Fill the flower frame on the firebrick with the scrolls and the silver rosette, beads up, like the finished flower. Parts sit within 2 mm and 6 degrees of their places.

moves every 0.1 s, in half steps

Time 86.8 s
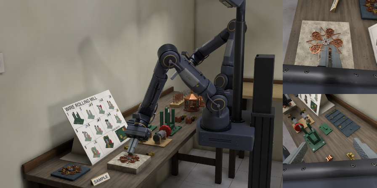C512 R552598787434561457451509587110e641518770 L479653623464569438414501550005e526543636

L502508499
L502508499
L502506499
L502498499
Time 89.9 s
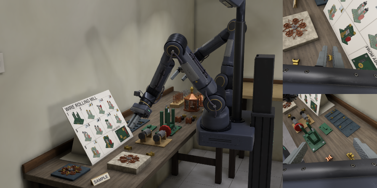C512 R552598787434561457451509587110e641518770 L478635662444571457441502580012e535532646

L498466611502538499500
L499470614502538499500
L500480616501538497500
L500490616501538497500e480512528
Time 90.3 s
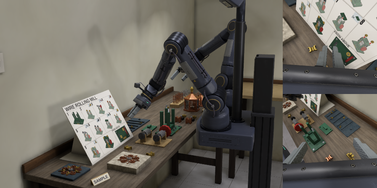C512 R552598787434561457451509587110e641518770 L478628689435572477468501595012e535531651

L499504614502538499500e469520534
L501516612502536499500e464526542
L501530612502536499500
L501540606499534498500
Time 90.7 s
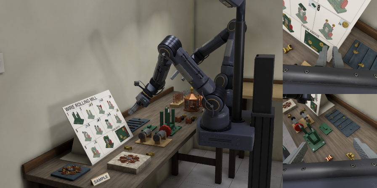C512 R552598787434561457451509587110e641518770 L477632713432573495493501600012e528536660

L500546597499530498500
L499548587502528499500
L498544566502522499500
L498540549502516499500
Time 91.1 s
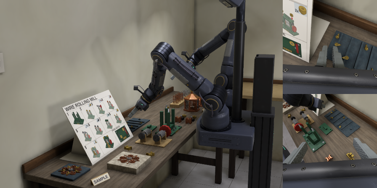C512 R552598787433561457451509587110e641518770 L477641731433574508513501599012e521544670

L498530530
L497520516500504500500
L500508506
hold
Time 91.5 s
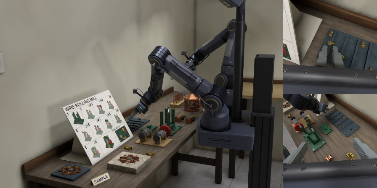C512 R553598787433561457451509587110e641518770 L476646736433574510517502599012e518548674

L501498497
hold
hold
hold
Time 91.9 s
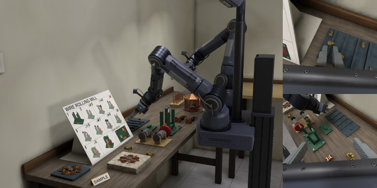C512 R553598787433561457451509587110e641518770 L476646736433574510517501599012e518548674

L484516501
L467534503502498499500
L461544503
L465540502502500499500
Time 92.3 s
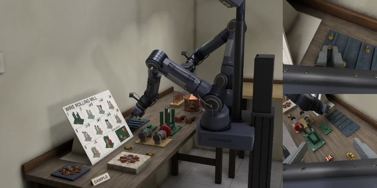C512 R552598787434561457451509587110e641518770 L470653737434574510516501599012e515553675

L471532502
L477524502
L486516503
L492510501
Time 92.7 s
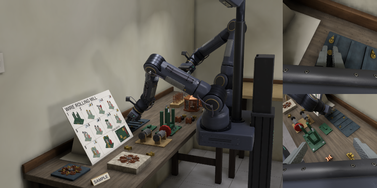C512 R552598787433561457451509587110e641518770 L465658737434574511516500599012e512558677

hold
hold
hold
L502498499500500500497
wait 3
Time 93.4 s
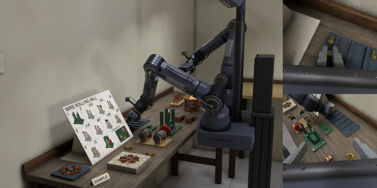C512 R553598787433561457451509587110e641518770 L465658737434574511516500599009e512559677

L501498497500500500497
hold
hold
L501500497500500500497
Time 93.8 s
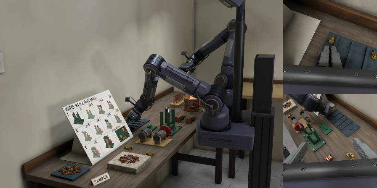C512 R553598787433561457451509587110e641518770 L465658737434574511516500599005e512559677

hold
hold
L502498499500500500506
hold
hold
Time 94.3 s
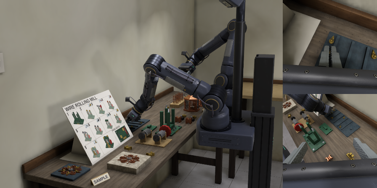C512 R553598787433561457451509587110e641518770 L465659737434574511516500599004e512559677

hold
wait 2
L501486497
L501472497
L506452498500498500500
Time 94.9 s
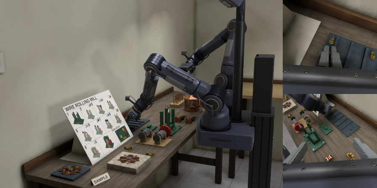C512 R552598787434561457451509587110e641518770 L465656737434574511516500599005e513557676

L511436494500496500500
L516418490500494500500
L520404485500492500500
L524394477500492500500
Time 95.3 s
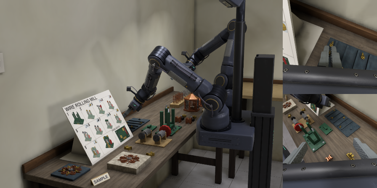C512 R553598787434561457451509587110e641518770 L468640735433574508512500599005e519546672

L527390469500490500500
L527388461500490500500
L525392457500490500500
L525396449500490500500
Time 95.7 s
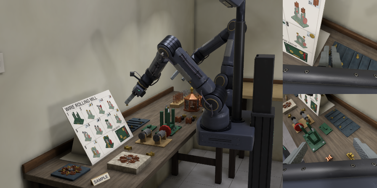C512 R553598787434561456451509587110e641518770 L473618728433574504506500600005e531534661

L526400440498488501500
L524408428498488501500
L523414420500488500500
L522422410500488500500
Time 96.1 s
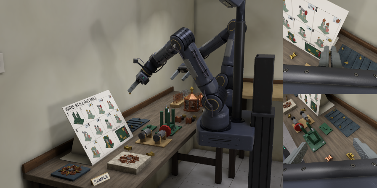C512 R552598787434561456451509587110e641518770 L478598715433574498498500600005e545525649

L520430404500488500500
L516442399498488501500
L515450391498488501500
L513460385498488501500
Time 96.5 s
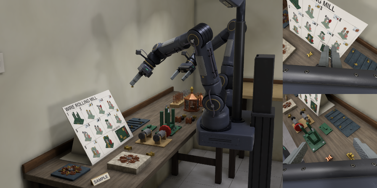C512 R552598787434561456451509587110e641518771 L482586694433574492490501599005e564520637

L513470383500488500500
L509482380500486500500
L506492382500488500500
L502506383498488501500
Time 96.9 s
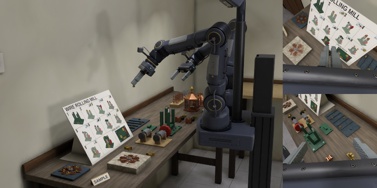C512 R553598787434561457451509587110e641518770 L483582670434574487481501598005e582519631

L502520383498488501500
L497538389500488500500
L493552394500488500500
L491568408500488500500
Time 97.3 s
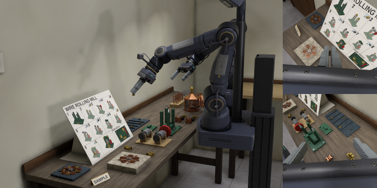C512 R553598787433561457451509587110e641518770 L483589647435574481473501596005e590519631

L489582419498488501500
L485594431498488501500
L482602443500488500500
L483608451500490500500
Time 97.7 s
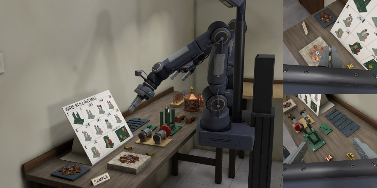C512 R553598787433561457451509587110e641518770 L480607632437573475465501594005e579519633

L484610461500490500500
L483610470500490500500
L483610474501490502500e387542480
L483604481499492503500
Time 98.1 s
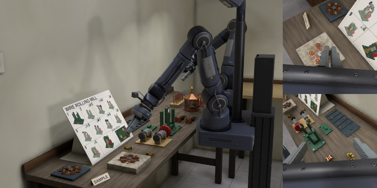C512 R552598787433561457451509587110e641518770 L476631625439574471458502591005e557524631

L486594484499492503500
L489580491
L492564494501496502500
L495544498
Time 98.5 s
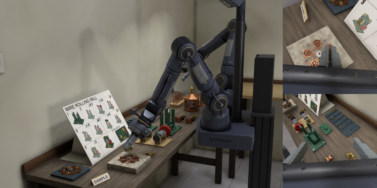C512 R552598787434561457451509587110e641518770 L473648622440573468455502589005e540535626

L499528498500498500500
L502512499
hold
hold
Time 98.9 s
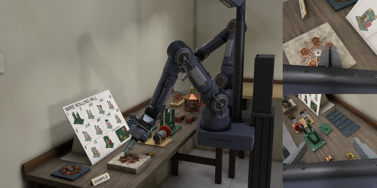C512 R552598787434561457451509587110e641518770 L473652622440573468454502589005e537538625

hold
L502500499
L502504499499500498500
L502508499
L503508501
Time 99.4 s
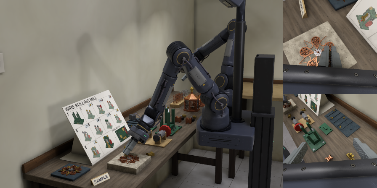C512 R552598787434561457451509587110e641518770 L473654622441574467454502589005e536539625

L502508499
L503508501
hold
L502498499
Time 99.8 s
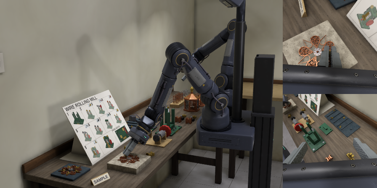C512 R552598787434561457451509587110e641518770 L473655622440573467454502589005e535540624

hold
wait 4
L502498499500500500510
L503498501500500500507
hold
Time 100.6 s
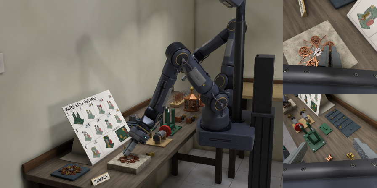C512 R552598787434561457451509587110e641518770 L473655622441574467454502589005e535540624

hold
hold
hold
hold
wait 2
